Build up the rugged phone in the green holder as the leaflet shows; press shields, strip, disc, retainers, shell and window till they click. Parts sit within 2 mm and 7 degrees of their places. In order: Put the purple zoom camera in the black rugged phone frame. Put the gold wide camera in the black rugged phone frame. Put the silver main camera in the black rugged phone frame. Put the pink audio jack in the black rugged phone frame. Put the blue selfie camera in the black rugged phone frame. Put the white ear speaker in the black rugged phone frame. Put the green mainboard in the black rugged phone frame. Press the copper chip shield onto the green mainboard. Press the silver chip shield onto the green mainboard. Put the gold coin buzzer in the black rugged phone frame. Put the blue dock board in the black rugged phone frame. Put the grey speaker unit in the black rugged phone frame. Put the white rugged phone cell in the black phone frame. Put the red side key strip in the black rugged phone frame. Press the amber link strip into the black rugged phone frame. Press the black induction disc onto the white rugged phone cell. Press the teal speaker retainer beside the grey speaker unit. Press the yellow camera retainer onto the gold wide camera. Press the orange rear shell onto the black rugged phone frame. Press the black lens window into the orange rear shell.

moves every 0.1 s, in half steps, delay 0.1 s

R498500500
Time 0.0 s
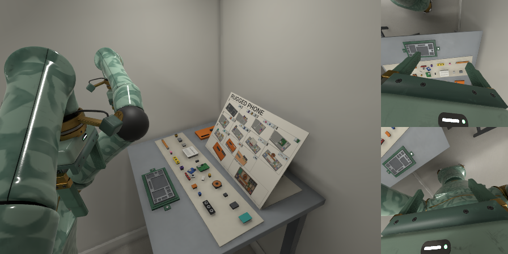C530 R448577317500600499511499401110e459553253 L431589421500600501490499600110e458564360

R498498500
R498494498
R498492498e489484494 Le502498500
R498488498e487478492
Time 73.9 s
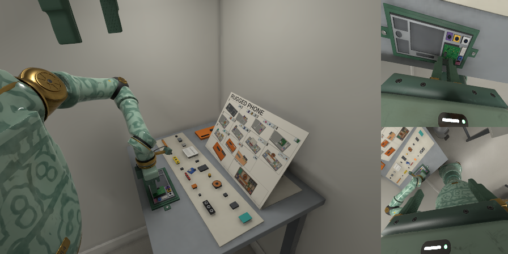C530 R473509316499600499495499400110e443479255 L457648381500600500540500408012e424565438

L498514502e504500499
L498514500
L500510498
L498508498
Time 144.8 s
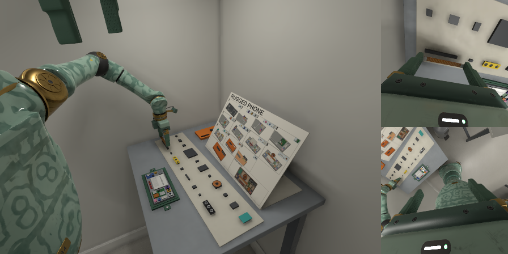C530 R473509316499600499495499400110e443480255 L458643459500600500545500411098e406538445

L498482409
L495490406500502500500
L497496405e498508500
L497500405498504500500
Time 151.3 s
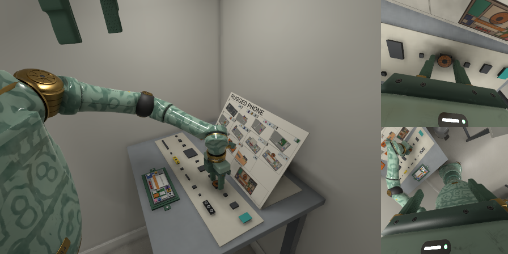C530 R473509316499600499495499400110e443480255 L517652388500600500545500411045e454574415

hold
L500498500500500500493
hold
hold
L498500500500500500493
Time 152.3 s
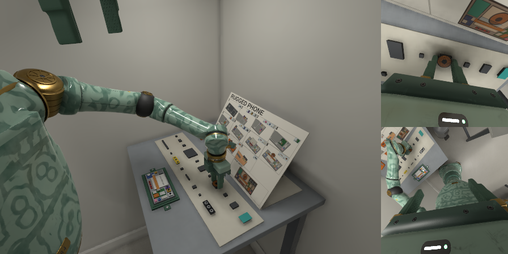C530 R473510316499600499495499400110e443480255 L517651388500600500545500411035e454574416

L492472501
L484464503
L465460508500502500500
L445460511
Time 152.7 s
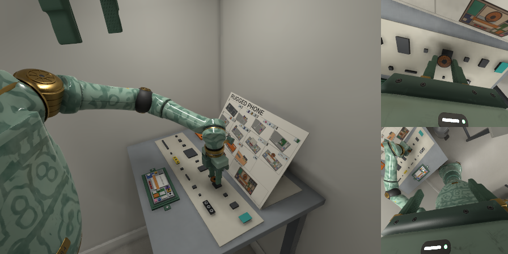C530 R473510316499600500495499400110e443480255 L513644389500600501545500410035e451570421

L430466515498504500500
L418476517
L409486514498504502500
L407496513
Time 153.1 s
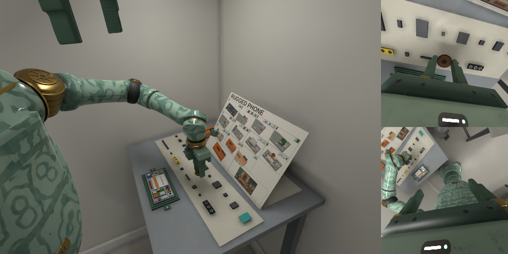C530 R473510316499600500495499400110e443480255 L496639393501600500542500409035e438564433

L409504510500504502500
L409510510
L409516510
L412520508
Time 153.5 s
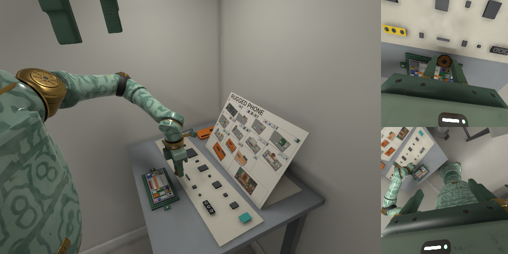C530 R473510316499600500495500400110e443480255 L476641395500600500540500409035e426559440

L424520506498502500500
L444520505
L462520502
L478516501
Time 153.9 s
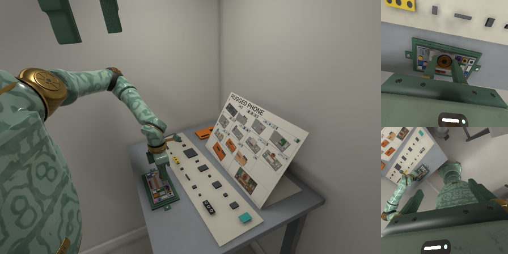C530 R473509316499600500495499400110e443480255 L463646396500600500540500408035e419556442

L488510500
hold
hold
hold
L502506502500500500490
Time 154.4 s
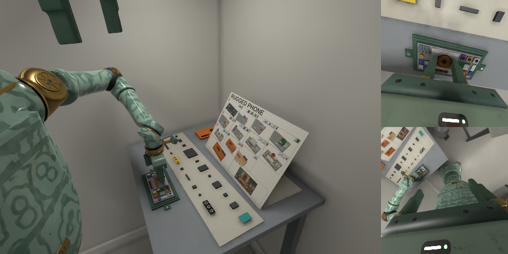C530 R473509316499600499495499400110e443480255 L461647396500600500540500408035e419556442

L502514502
L500516500
L500512500
L500508500
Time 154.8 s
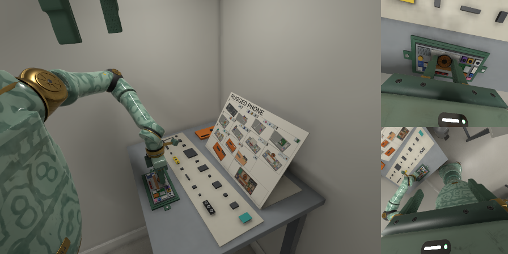C530 R473510316499600499495499400110e443480255 L462650397500600500540500408034e419557442

L500508500
L500512500
L500514500
hold
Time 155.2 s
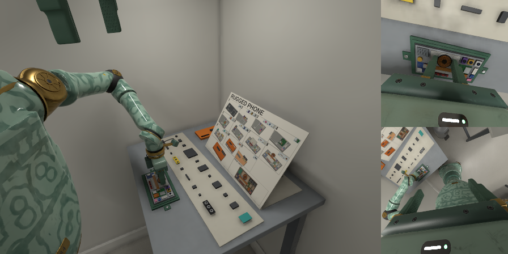C530 R472509316499600500495500400110e443480255 L462650397500600500540500408034e420558442

hold
L500506500
L500500500
hold
L500500500
hold
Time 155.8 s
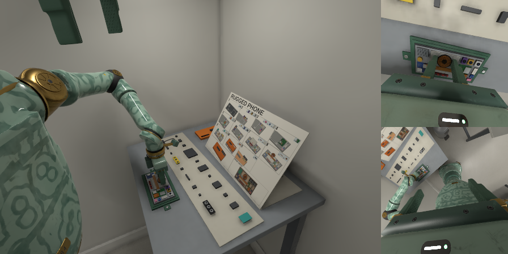C530 R473510316499600499495499400110e443480255 L462650397500600500540500408034e419558442

hold
L500500500500500500510
L500500500500500500506
hold
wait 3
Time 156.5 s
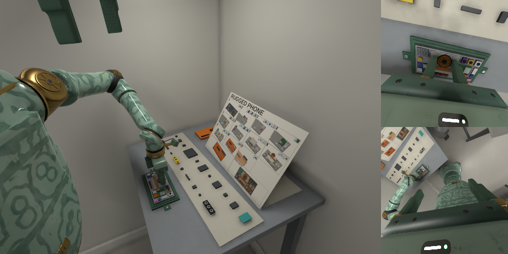C530 R473509316499600499495499400110e443480255 L462650397500600500540500408040e419558442

L498498498
L498492498
L500488500
hold
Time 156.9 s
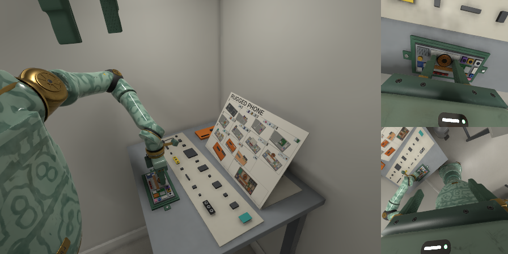C530 R473509316499600499495499400110e443480255 L462649397500600500539500408040e419557442

L500496500
hold
hold
L498500500500500500460
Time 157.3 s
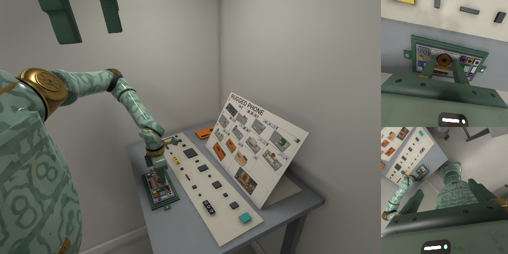C530 R473509316499600499495499400110e443480255 L462648397500600500539500408040e419557442

hold
hold
hold
hold
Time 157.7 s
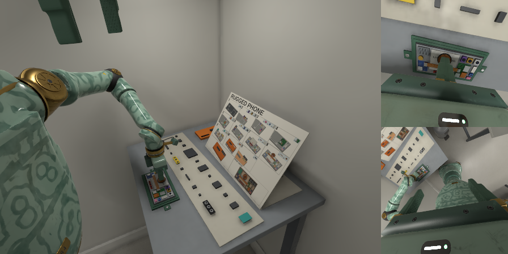C530 R473509316499600499495499400110e443480255 L462649397500600500539500408000e419557442

L500502500
L498506500
L498510500
L500512498
L500516498
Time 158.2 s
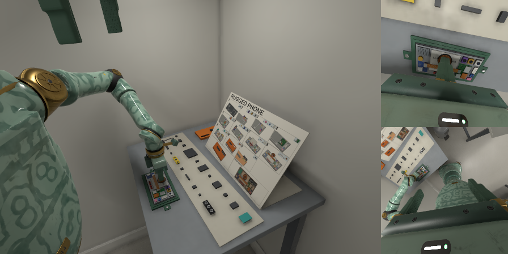C530 R472509316499600500495499400110e443480255 L461650397500600500540500408000e419557442

L500520500
hold
hold
L500518500
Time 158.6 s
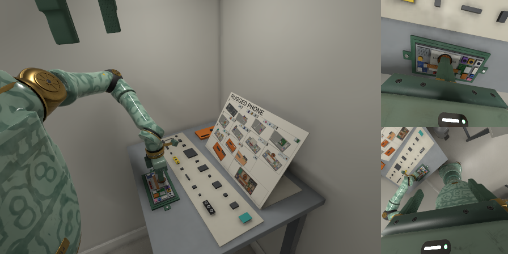C530 R472509316499600500495500400110e443480255 L461650397500600500540500408000e419557442

hold
L500516500500500500535
L500502500
L502488498
L509474494
L522466484
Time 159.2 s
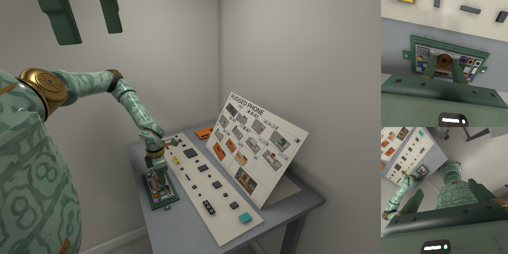C530 R473510316499600499495499400110e443480255 L462648396500600500540500408035e419557442

L540466471e531508489
L557470461500498500500
L570478454
L577486449500498500500
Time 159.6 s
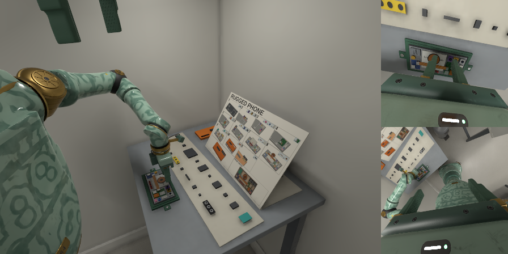C530 R473509316499600499495499400110e443479255 L472641389500600500541500409035e428561438

L581494447
L583502446500498500500
L585508446
L585510448
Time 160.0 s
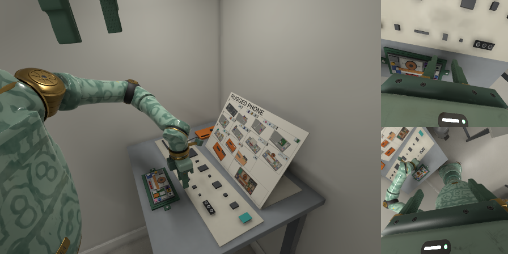C530 R473509316499600499495499400110e443479255 L490641378499600500542500409035e444569427

L585508448502498498500
L583506450
L583504450500498498500
L585500450
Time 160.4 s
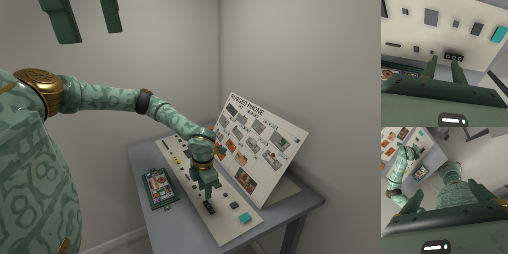C530 R473509316499600499495499400110e443479255 L509643366499600500543500410035e458573411

L585498450
L584496452502498498500
L571494460
L557494467
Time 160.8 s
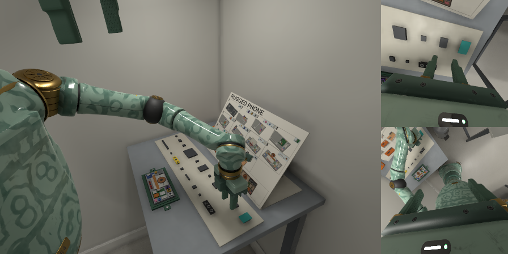C530 R473509316499600499495499400110e443479255 L527642355499600500544500410035e470572392

L543498477500498498500
L528502485
L515502494
L504500499
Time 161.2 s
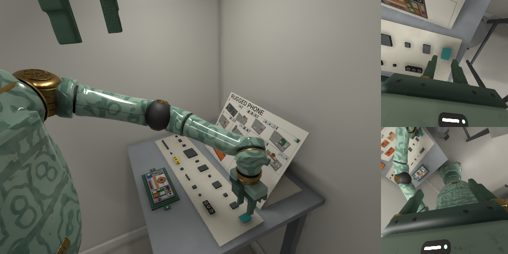C530 R473509316499600499495499400110e443479255 L536642350499600500545500411035e473571382

hold
hold
hold
hold
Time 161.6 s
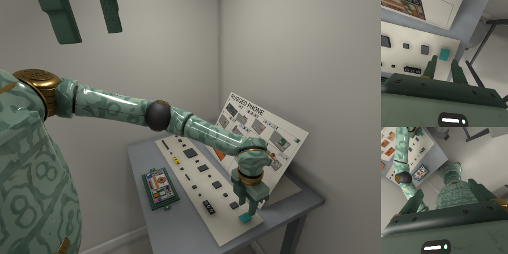C530 R473510316499600499495499400110e443479255 L536642351500600500545500411035e473571382

L496516499
L496530499
L496532499
L498528498
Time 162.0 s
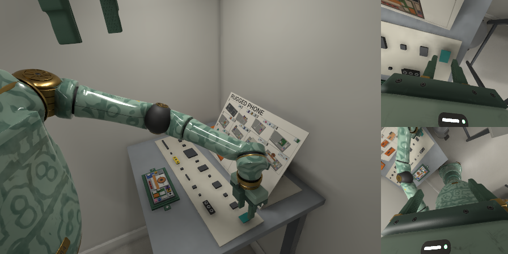C530 R473510316499600499495499400110e443479255 L535647350500600500545500411035e472573380

L498526498
L498520500
L500512500
L500506498
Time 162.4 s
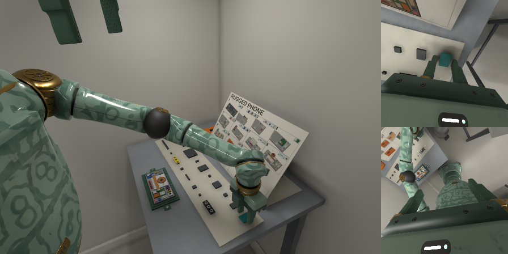C530 R473509316499600499495499400110e443479255 L535652350500600500545500411035e472575378

L500504500
hold
hold
hold
L500498500500500500493
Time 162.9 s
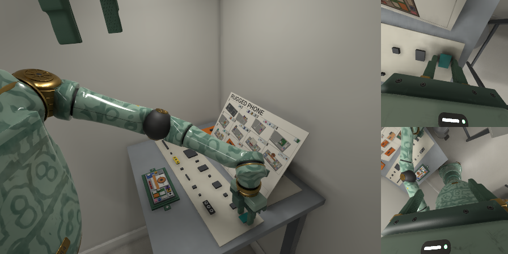C530 R473510316499600499495499400110e443479255 L535652350500600500545500411035e472575377

hold
L498498498500500500493
hold
L500500500500500500493
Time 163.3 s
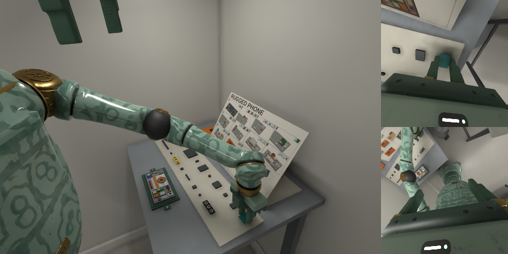C530 R473510316499600500495499400110e443479255 L535652350500600500545500411025e472575377

hold
L500494500
L498488500
L496476503
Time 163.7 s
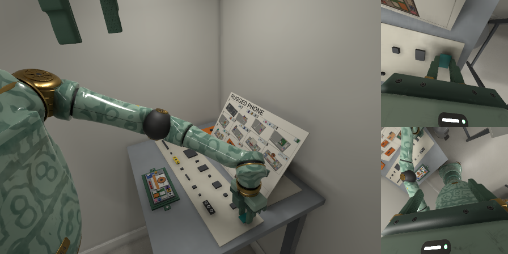C530 R473510316499600500495499400110e443479255 L535651350500600500545500411025e472575378

L491464506
L476460516
L456466531500502500500
L436474545
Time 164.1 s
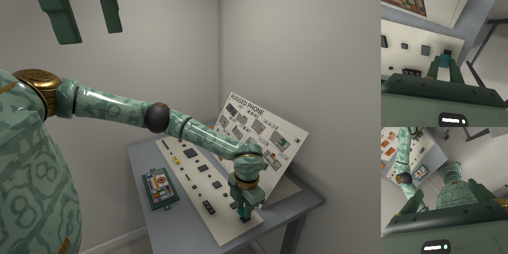C530 R473510316499600500495500400110e443479255 L532644353501600500545500411025e470572391

L421482553
L414490558498502502500
L412494561
L414496560500502502500
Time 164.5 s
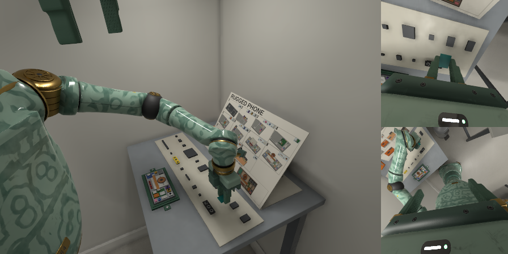C530 R473510316499600500495500400110e443479255 L515641365501600500543499410025e458571412

L414498558
L414498558
L414498560500502502500
L417500562
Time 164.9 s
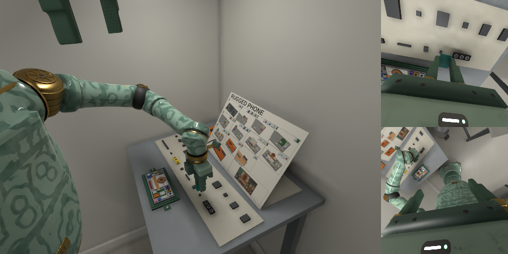C530 R473510316499600500495500400110e443479255 L496640378501600500543500409025e444567428

L417502562498502502500
L419504562
L419506562
L419508562500502502500
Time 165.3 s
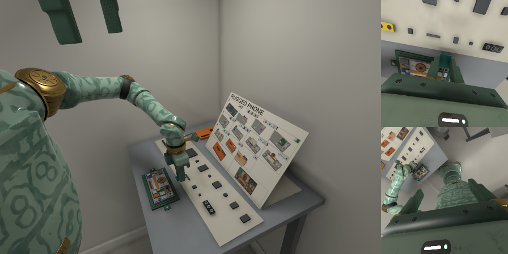C530 R473510316499600500495500400110e443479255 L478641391500600500541500409025e427559439

L421510561
L428514558500502500500
L443516548
L459518533
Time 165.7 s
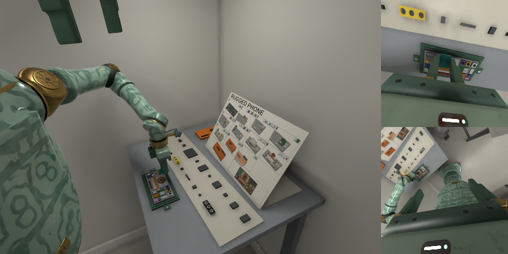C530 R473509316499600500495500400110e443479255 L462643405500600500540500408025e414549444

L473518522
L486514514
L495506505
hold
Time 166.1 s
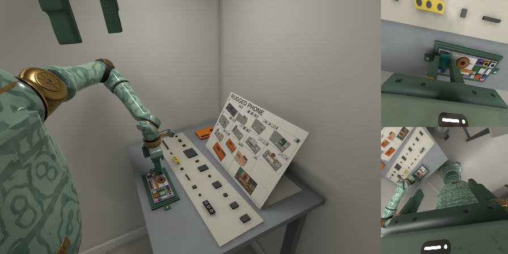C530 R473510316499600500495499400110e443479255 L457647409500600500540500408025e412547444

hold
hold
L500508500500500500490
L500514500
L500514500
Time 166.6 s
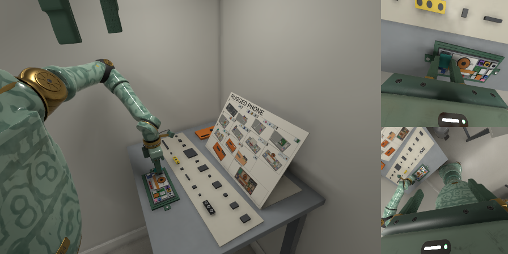C530 R473509316499600499495499400110e443479255 L457648409500600500540500408025e413548444

L500512500
L498510500
L498508500
L498510500
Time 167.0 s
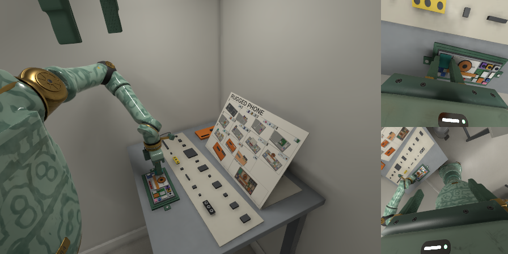C530 R472509316499600500495499400110e443479255 L457650409500600500540500408025e414549444

L498512500
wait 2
L498506500
L498500500
hold
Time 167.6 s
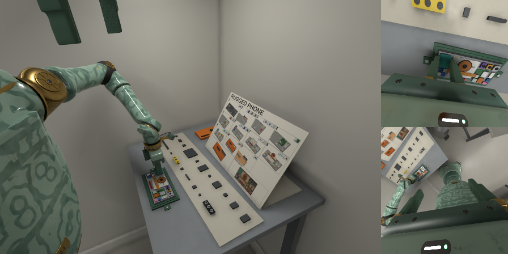C530 R473510316499600500495499400110e443480255 L457650409500600500540500408025e414549444

hold
hold
L498500498500500500510
L500500498500500500505
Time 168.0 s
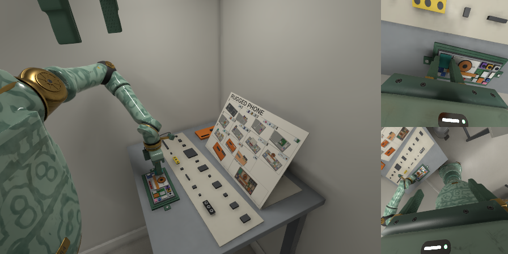C530 R473509316499600500495499400110e443479255 L457650409500600500540500408035e414549444

L500498500
L500498500
L500496500
L500490500
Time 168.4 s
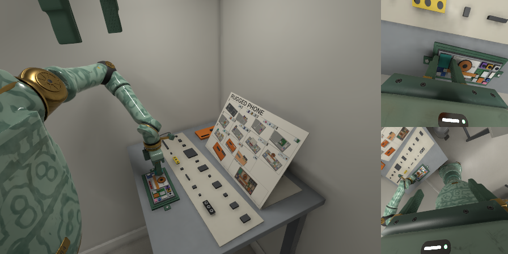C530 R473509316499600499495499400110e443479255 L457650409500600500540500408030e413549444

L500488500
hold
hold
hold
L500498500500500500470
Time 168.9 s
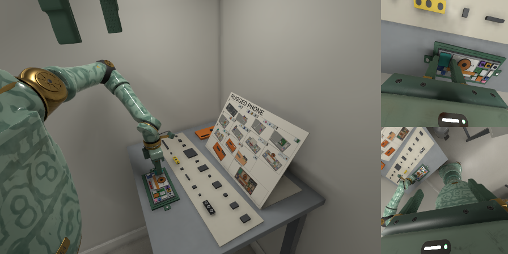C530 R473509316499600499495499400110e443479255 L457649409500600500540500408030e413548444

hold
hold
hold
L498502500
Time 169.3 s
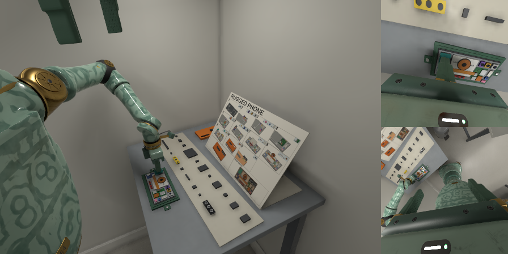C530 R473509316499600499495499400110e443479255 L457648409500600500540500408000e413548444

L498504500
L500508498
L500512498
L498512500
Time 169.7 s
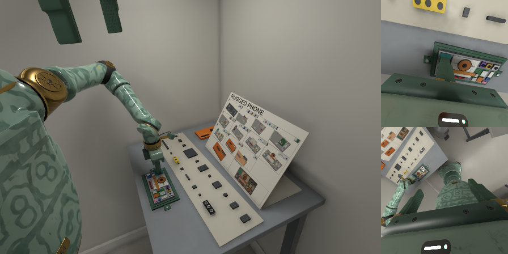C530 R472509316499600500495499400110e443479255 L457650409500600500540500408000e413549444

L498518500
L498520500
hold
hold
L498502500498500502527
